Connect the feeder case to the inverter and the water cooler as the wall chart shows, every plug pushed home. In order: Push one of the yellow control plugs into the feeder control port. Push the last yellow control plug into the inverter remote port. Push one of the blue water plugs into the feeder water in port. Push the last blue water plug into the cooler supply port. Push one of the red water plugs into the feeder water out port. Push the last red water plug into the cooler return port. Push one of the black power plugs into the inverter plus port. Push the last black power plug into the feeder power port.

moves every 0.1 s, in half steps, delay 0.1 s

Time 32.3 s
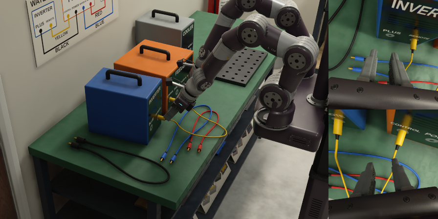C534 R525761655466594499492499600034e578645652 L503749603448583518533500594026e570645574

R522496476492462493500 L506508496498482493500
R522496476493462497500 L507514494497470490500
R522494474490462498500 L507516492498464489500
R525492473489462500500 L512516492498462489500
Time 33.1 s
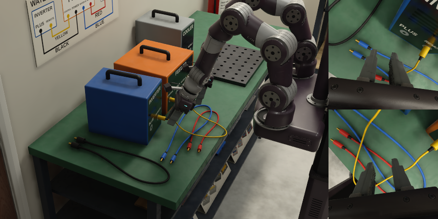C534 R534759644477593471441510580034e584646654 L506755601457590496491500600026e556640587

R530490466488464508500 L512516492500460494500
R531490462488466510500 L511516493501460496500
R534490459486466514500 L509516493501460498500
R539488453486466516500 L509516493499460502500
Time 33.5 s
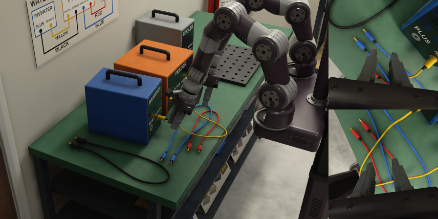C534 R540758637479588458422511562034e587646654 L508758599463592485463500593026e552642592

R545486446487468517500 L510516491499462504500
R556484435487470519500 L510514491496462505500
R563482427487474519500 L510514491496460505500
R559484434491480514500 L509514493493462506500
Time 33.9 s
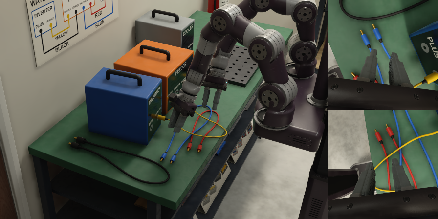C534 R551754623479580444408503540034e595645651 L509763597467590472435500576026e550646597

R546488451495488509500 L510514491491462507500
R527494474497494503500 L510514491490462509500
R510498491 L509514493490462509500
L510514491489462507500
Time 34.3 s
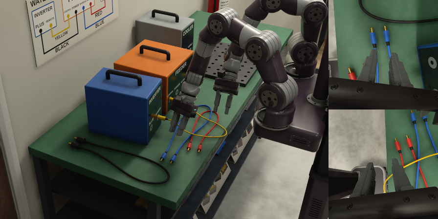C534 R557753616478578442406500534034e599644648 L511765596471587459419500558026e549652602

L510512491487466506500
R503498499 L509510493489472507500
L509506493492478505500
L506502496495488502500
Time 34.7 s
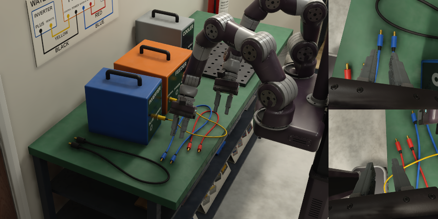C534 R557753616479578441406501534034e599644648 L513768594479581446407500536026e547658606

hold
hold
hold
L495518479
L489538460
